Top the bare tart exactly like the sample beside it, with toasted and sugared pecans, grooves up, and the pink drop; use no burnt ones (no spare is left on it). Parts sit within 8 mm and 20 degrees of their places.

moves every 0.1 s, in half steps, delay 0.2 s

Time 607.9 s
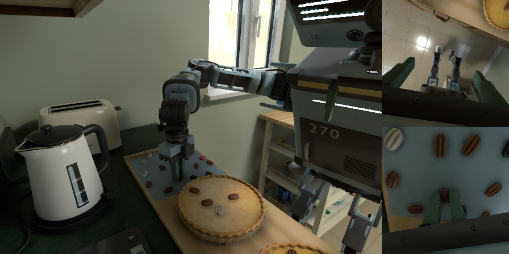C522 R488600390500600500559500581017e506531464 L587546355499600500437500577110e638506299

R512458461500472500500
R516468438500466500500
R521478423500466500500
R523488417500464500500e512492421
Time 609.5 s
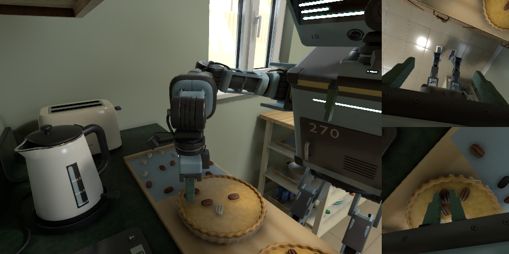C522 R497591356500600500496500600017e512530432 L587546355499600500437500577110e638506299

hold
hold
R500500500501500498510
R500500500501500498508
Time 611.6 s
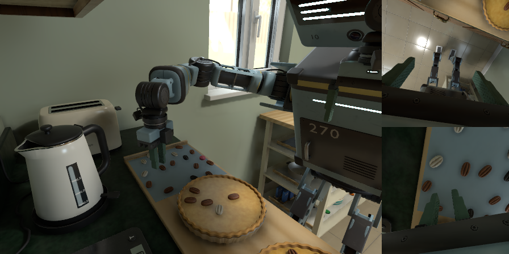C522 R472589392500600500551500586025e506529461 L587546355499600500437500577110e638506299

R451518566500534500500
R459524557502534501500
R469522542502530501500
R479518527500526500500
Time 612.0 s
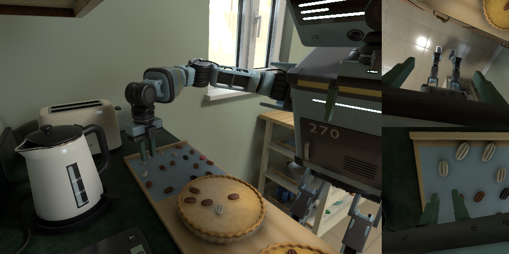C522 R460593408500600500573500569025e506532470 L587546355499600500437500577110e638506299

R491510513500516500500
hold
R500500500
hold
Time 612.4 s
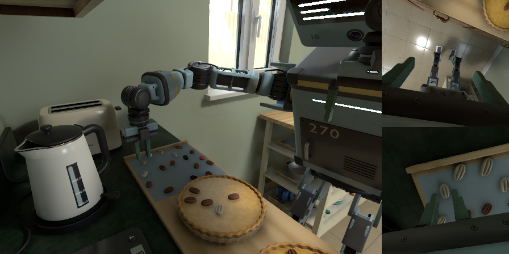C522 R455596415500600500584500554025e506534472 L587546355499600500437500577110e638506299

R500502500
R500516500
R498530499
R498522499
R500508500
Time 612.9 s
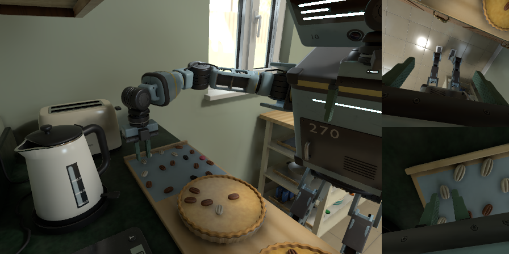C522 R455598415500600500584500554025e506534472 L587546355499600500437500577110e638506299

hold
hold
R500500500500500500475
hold
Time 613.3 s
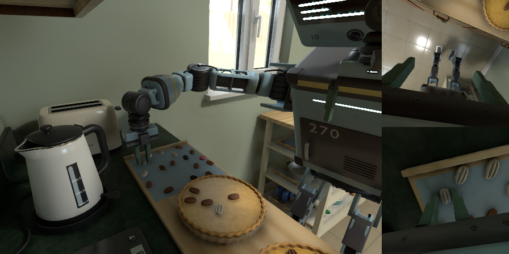C522 R455601415500600500584500554025e506536472 L587546355499600500437500577110e638506299

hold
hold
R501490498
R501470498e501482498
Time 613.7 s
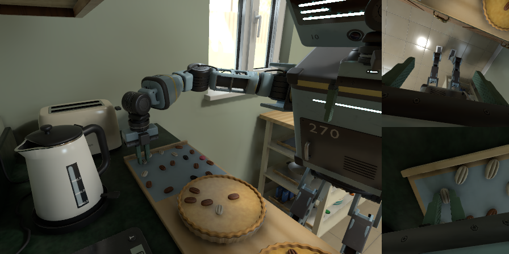C522 R455601415500600500584500554017e506536472 L587546355499600500437500577110e638506299

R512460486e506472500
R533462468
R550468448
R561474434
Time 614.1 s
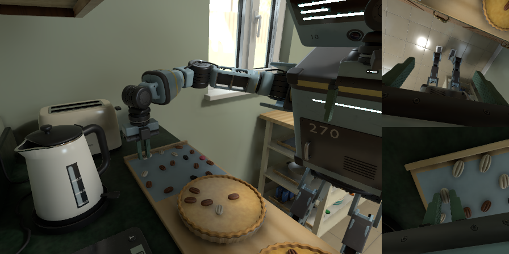C522 R457595412500600500584500554017e506533472 L587546355499600500437500577110e638506299

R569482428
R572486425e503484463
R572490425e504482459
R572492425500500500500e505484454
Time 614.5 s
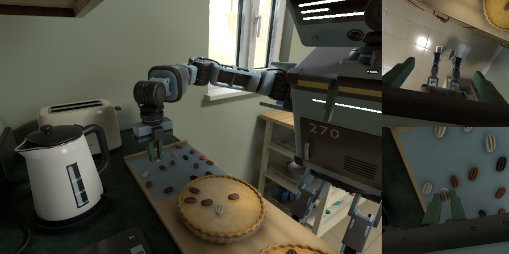C522 R471589398500600500584500554018e506529467 L587546355500600500437500577110e638506299

R574496426e506488453
R572496425e508486444
R572498425
R572498425
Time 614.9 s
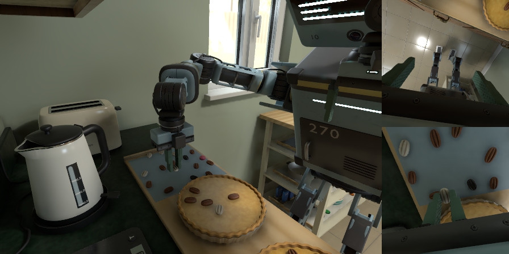C522 R488588381500600500584500554017e507525457 L587546355500600500437500577110e638506299

R572502425
R572502425499500502500
R572504425e525494427
R571504423e530496425
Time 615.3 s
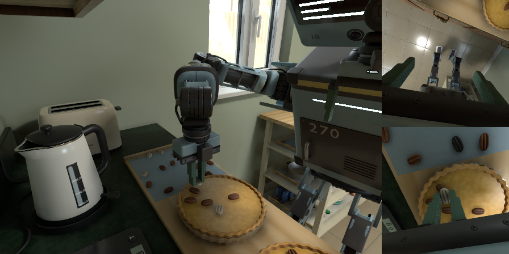C522 R504588364500600501584499554017e510524443 L587546355500600500437500577110e638506299

R567506428e530504428
R561508434e530506437
R550512448e527508450
R537510463e521506463
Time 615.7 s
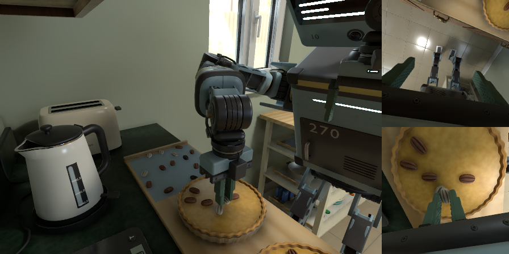C522 R519589348500600500584500554017e516524426 L587546355499600500437500577110e638506299

R522506477
R511504491
hold
hold
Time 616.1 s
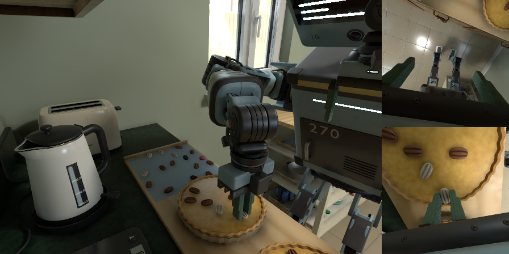C522 R527591341500600500584500554017e522525417 L587546355499600500437500577110e638506299

hold
R500514500
R500526500500502500500
R500520500
hold
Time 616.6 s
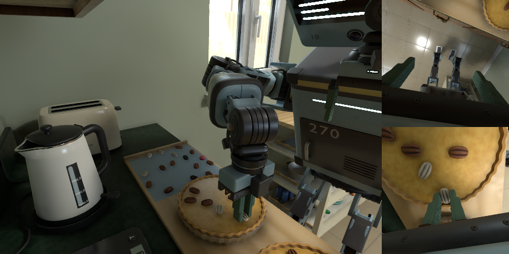C522 R527593341500600500585500553017e521526417 L587546355499600500437500577110e638506299

hold
R501500498500500500510
R500500500500500500508
R500500500
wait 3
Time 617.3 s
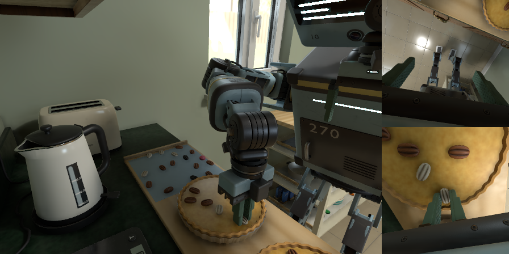C522 R527594341500600500585500553017e521527417 L587546355499600500437500577110e638506299

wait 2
R500498500
R500482500
R499462504
R493452523
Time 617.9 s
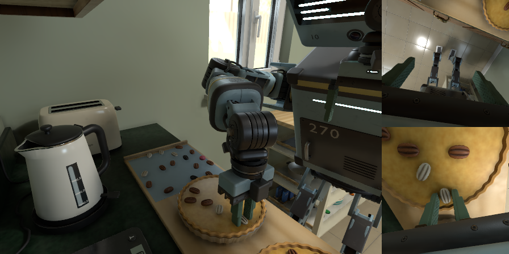C522 R527594341500600500585500553025e521527417 L587546355499600500437500577110e638506299

R488454545
R481464568e473470566
R478476584500502500500e470470582
R477486591e469482589
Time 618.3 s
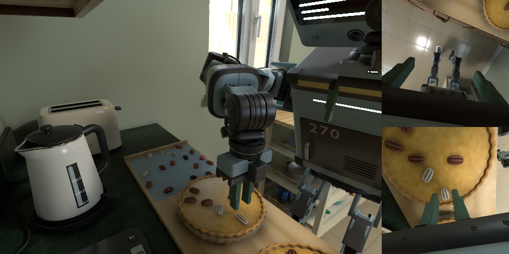C522 R526585346500600500585500553025e519522423 L587546355499600500437500577110e638506299

R476494593e472492589
R476510593501502498500e474504589
R476516590e480506588
R477526588e485510582
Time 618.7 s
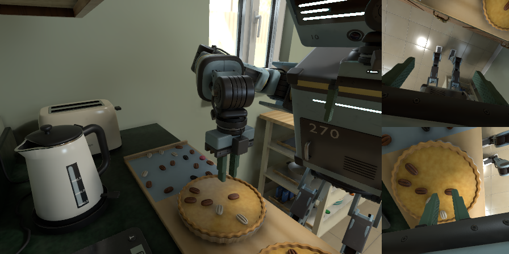C522 R520582365499600499585501552025e512518442 L587546355499600500437500577110e638506299

R478532584
R481542571501502498500
R486546556
R490540539
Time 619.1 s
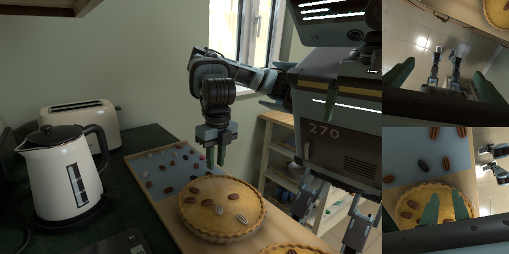C522 R515587385500600499586501551025e508520461 L587546355499600500437500577110e638506299

R495532525
R498518512
R500506503
hold
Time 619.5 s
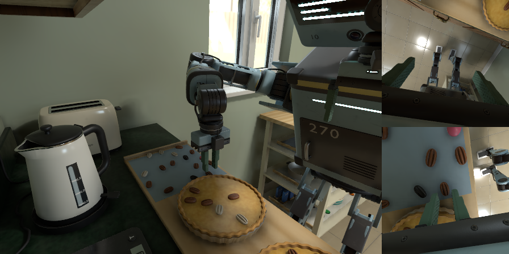C522 R512596394500600500586500551025e507526470 L587546355499600500437500577110e638506299

hold
R498516499
R498530499
R498524499
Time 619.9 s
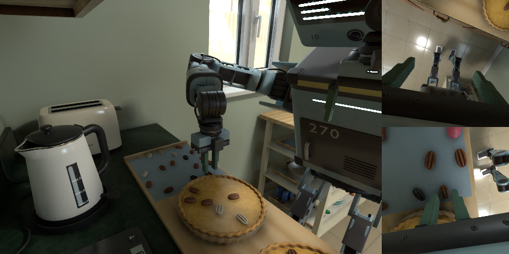C522 R512597394500600500586500551025e507526470 L587546355499600500437500577110e638506299

hold
hold
hold
R500500500500500500475
hold
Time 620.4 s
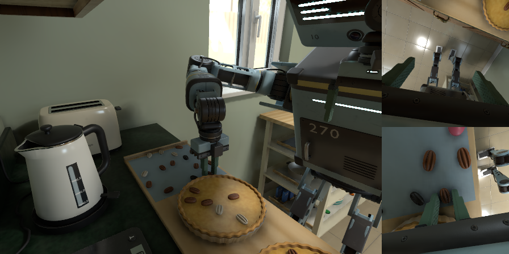C522 R512601394500600500586500551025e507528469 L587546355499600500437500577110e638506299

hold
hold
R500490500
R500472500
R505454488500498500500e505474497
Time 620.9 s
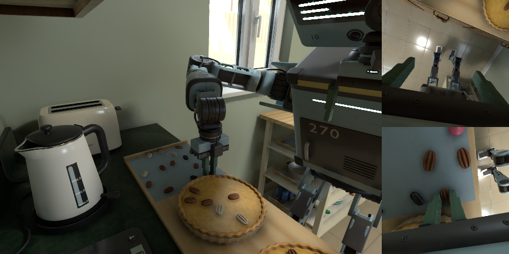C522 R512601394500600500586500551017e507528469 L587546355499600500437500577110e638506299

R513448472500494500500e506468474
R523450449502488501500
R531460427500480500500
R537474413500472500500
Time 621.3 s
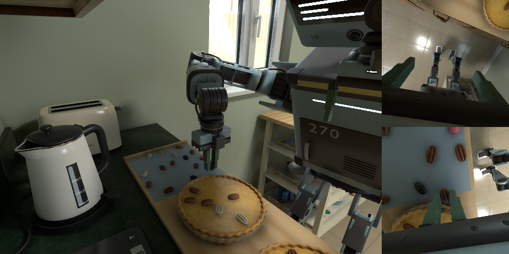C522 R514592391500600500585500552017e508523467 L587546355499600500437500577110e638506299

R541486409500468500500e514492407
R542496407500466500500e519498403
R541502406498464499500e523504409
R537508413498466499500e526508414
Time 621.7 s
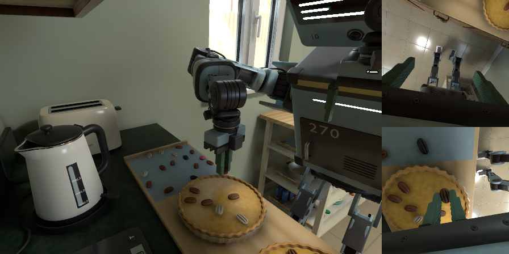C522 R522586373500600500573500568017e510520449 L587546355500600500437500577110e638506299

R535516422499470502500
R529522438499476502500
R519520456498484499500
R511516475498492499500
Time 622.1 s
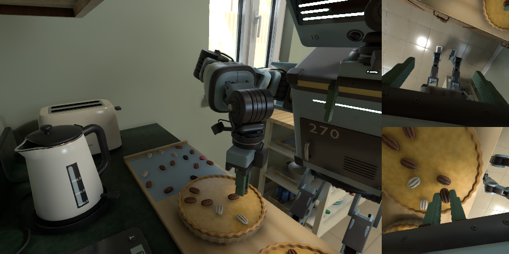C522 R531588354500600501553500584017e516522429 L587546355500600500437500577110e638506299

hold
hold
hold
R500514500
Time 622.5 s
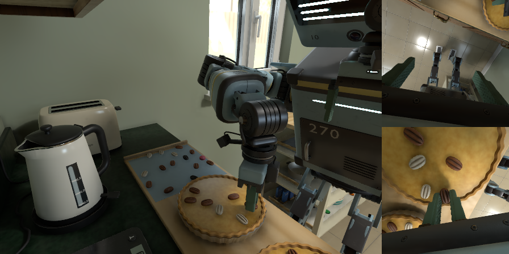C522 R534591348500600500547500588017e518525423 L587546355499600500437500577110e638506299

R500526500
R500520500
R500506500
hold
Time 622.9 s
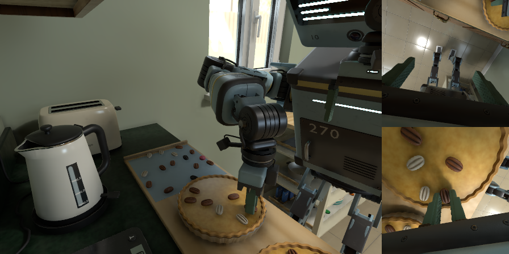C522 R534594348500600500547500588017e518527423 L587546355499600500437500577110e638506299

hold
R500500500500500500510
R500500500500500500508
hold
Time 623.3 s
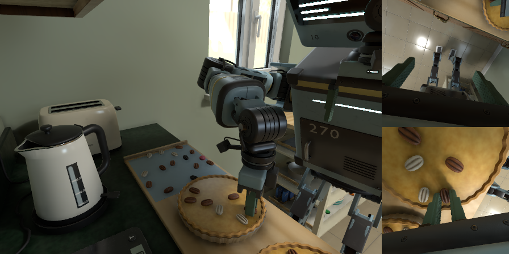C522 R534594348500600500547500588017e518527423 L587546355499600500437500577110e638506299

hold
R499498502
R498484506
R497470513
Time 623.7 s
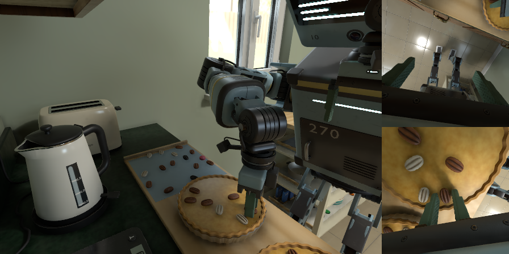C522 R534594348500600500547500588025e518527423 L587546355499600500437500577110e638506299

R490472536500502500500
R481480563500506500500e478478560
R474488583500510500500e475476576
R472494594500514500500
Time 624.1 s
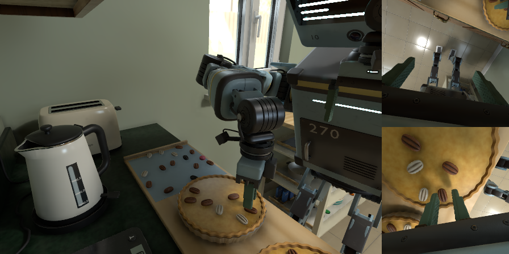C522 R533590352500600500547500588025e516524427 L587546354499600500437500577110e638506299

R472500597501516498500
R472502597501518498500
R472506597502522501500
R472510597502524501500
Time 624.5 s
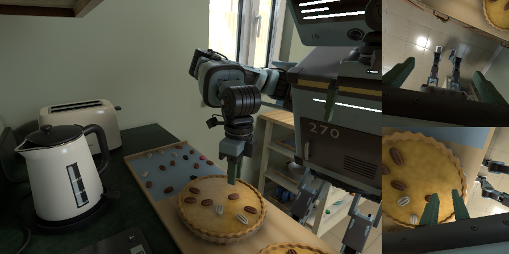C522 R526588372500600499556500583025e510521447 L587546355499600500437500577110e638506299

R474512596500522500500e499508599
R472516594501520498500e505510596
R475520584501518498500
R479522571500514500500
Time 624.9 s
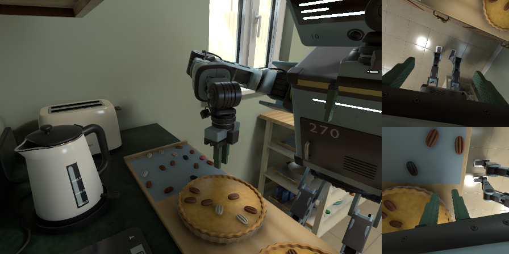C522 R520590393500600499569501572025e508523469 L587546355499600500437500577110e638506299

R486524554503510500500
R490520536502506501500
R494512519
hold
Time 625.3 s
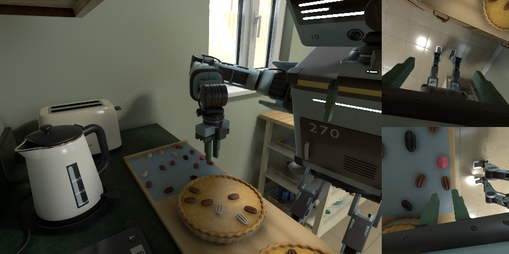C522 R515595409500600500577500564025e510528486 L587546355499600500437500577110e638506299

R500500500501500498500
hold
hold
R500518500
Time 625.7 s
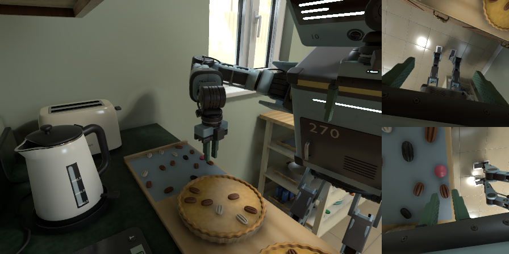C522 R514596412500600500577500563025e510529488 L587546355499600500437500577110e638506299

R500532500
R498524499
hold
hold
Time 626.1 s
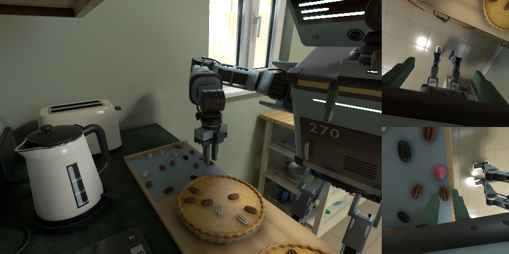C522 R514600412500600500577500563025e509531487 L587546355499600500437500577110e638506299

hold
hold
R500500500500500500475
hold
hold
